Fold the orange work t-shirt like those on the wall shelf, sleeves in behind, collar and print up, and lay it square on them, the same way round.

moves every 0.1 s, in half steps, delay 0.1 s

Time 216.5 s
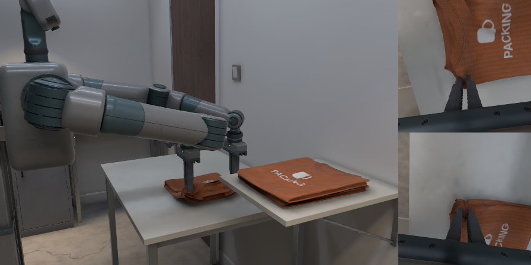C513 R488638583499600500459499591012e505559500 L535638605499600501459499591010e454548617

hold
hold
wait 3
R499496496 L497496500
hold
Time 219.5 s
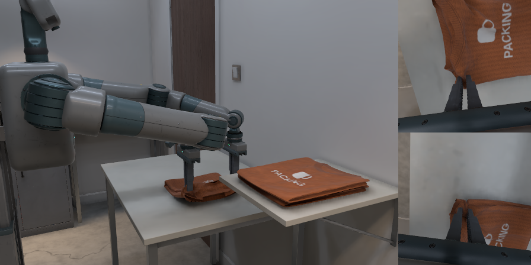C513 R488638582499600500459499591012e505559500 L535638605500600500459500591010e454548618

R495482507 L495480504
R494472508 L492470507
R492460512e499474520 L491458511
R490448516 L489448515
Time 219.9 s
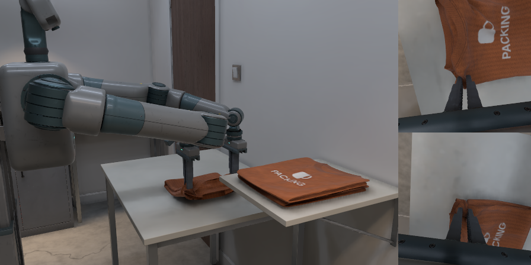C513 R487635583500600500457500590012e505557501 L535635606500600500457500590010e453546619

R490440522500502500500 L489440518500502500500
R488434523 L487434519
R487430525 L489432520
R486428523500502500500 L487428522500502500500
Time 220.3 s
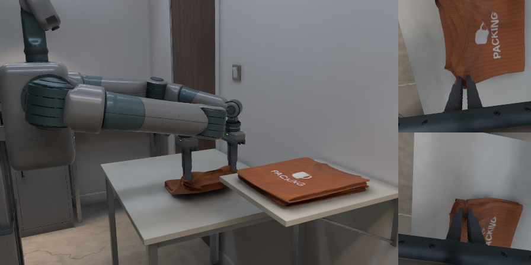C513 R486626587500600500457500590012e505552504 L534626609500600500458500591009e452541623

R484430524 L486428520
R486430523 L484428522
R481430524 L483428520
R481430524 L481428521
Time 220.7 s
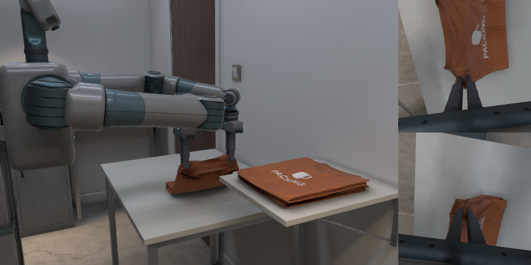C513 R484615591500600500458500591012e504546508 L532615613500600500458500591009e449534628

R481430521500502500500e490458528 L482428519500502500500
R482430519e490454528 L482430519
R482428516 L482428516500500500500
R484428512500498500500 L481430514
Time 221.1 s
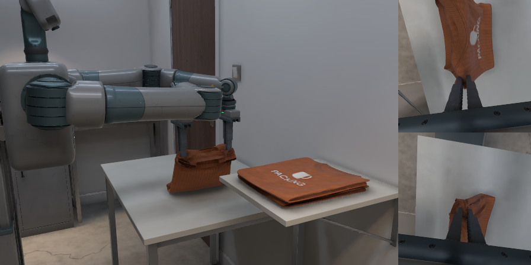C513 R481605595500600500459500591012e502539512 L529604616500600500459500591009e446528632

R482428507500496500500 L479426513500496500500
R481428503500494500500 L476428513500494500500
R480434499500494500500 L478432511500494500500
R482436497500492500500 L477438510500492500500e488466510
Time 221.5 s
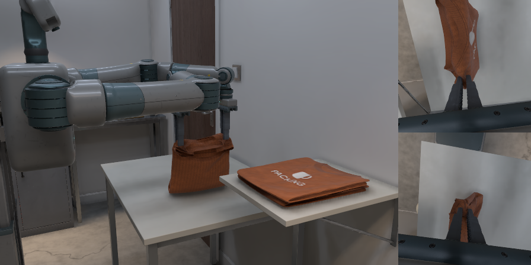C513 R479593597500600500457500590012e501533515 L526593619500600500457500590009e443522636

R485446495500492500500 L480446507e488468508
R488456495 L481454503501494502500
R492468494500496500500 L487466503501494502500
R495478494 L490476501
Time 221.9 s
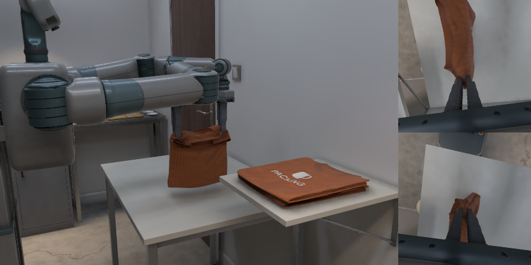C513 R476585597500600500453500588012e501527516 L523585621500600500454500589009e440516639

R496486495500498500500
R497492497
hold
hold
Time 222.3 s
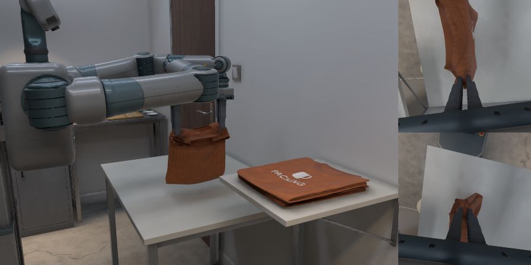C513 R476583596500600500453500588012e500526516 L522583621499600500453500588009e439515639

hold
hold
L499496496
R499496496 L500496494
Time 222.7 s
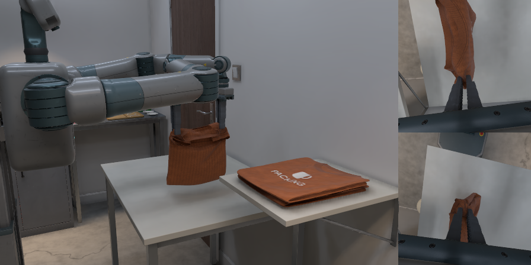C513 R476583596500600500453500588012e500526516 L522583621499600500453500588009e439515639

hold
hold
hold
L497498497
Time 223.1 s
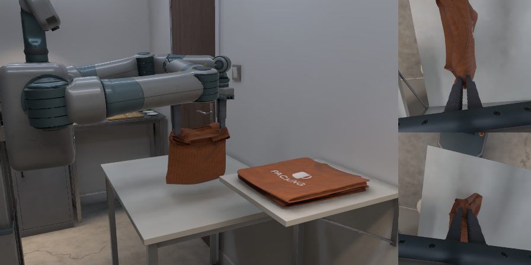C513 R476583596500600500453500588012e500526516 L523583621499600500453500588009e439515639

hold
hold
hold
hold
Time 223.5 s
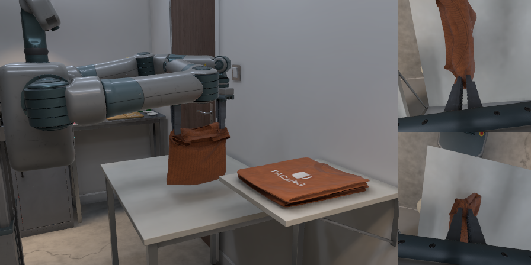C513 R476583596500600500453500588012e500526516 L523583621500600500453500588009e439515639

hold
hold
R499496493500498500500 L496496498502498499500
R499494490500496500500 L492492499500496497500
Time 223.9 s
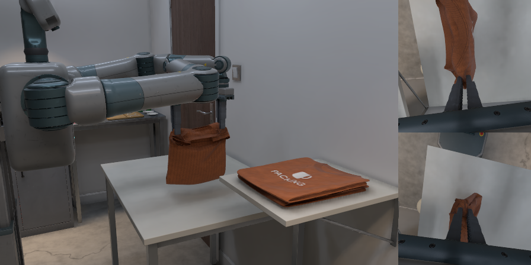C513 R476583596500600500453500588012e500526516 L523583621499600500453500588009e439515639

R498490486500492500500 L487488503500492497500
R496484483501488502500 L481484503499488498500
R492480478500482500500 L476480505500482500500
R490476474500478500500 L468476506500478500500
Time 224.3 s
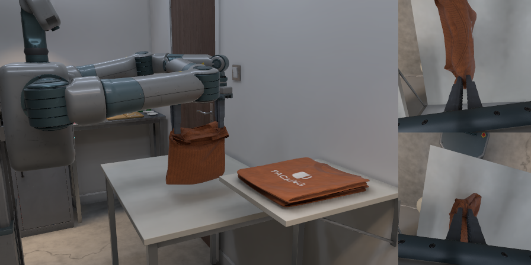C513 R476582594500600500449500586012e501525514 L521582621501600500449500586009e437514641

R489472469500474500500 L464472507500474500500
R488470465498472501500 L458470507500472500500
R490470464498470501500 L456470507498470501500
R491472463498470501500 L453470507498470501500
